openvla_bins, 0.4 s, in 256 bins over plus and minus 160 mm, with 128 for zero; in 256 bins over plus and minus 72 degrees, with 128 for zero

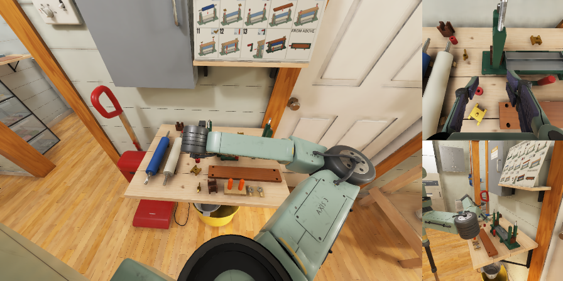R -26 30 616, 7 12 99, 100 5 -7, 56. Base. Head 21 43. Camera 541, 0 -73 -69

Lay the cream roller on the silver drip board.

50 141 127 84 125 131 118 128 128 128 128 128
